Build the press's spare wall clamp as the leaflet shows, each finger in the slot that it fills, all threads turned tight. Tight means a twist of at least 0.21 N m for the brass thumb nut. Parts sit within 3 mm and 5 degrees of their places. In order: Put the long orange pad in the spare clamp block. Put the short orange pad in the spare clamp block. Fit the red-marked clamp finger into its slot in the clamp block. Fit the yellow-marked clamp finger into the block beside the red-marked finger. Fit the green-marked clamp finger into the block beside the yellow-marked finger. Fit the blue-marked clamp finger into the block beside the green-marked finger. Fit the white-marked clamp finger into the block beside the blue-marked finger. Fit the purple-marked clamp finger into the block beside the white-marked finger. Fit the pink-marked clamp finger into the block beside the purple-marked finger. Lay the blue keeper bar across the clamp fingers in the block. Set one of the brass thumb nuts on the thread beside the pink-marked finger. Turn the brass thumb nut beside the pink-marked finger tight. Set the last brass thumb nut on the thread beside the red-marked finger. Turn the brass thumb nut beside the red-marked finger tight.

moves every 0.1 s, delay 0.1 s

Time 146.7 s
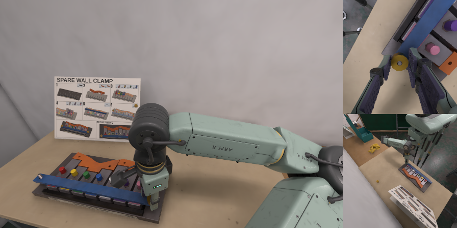C533 R486602300493600501451496587028e577565294

hold
hold
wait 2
R500501502499521500500
R500502502497542500500
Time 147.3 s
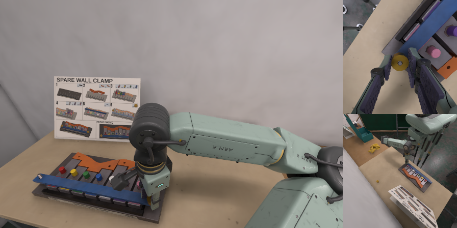C533 R485602300493600501453496588027e577563293

R500501502497550501500
R501501502497552501500
R501501501497551500500e501474480
R500501501496551500500e500484489
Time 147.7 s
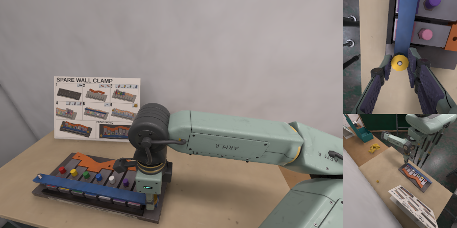C533 R485602300493600501524501597027e578551284

R500501501496552501500e500494495
R500500500501489500500e501503501
hold
hold
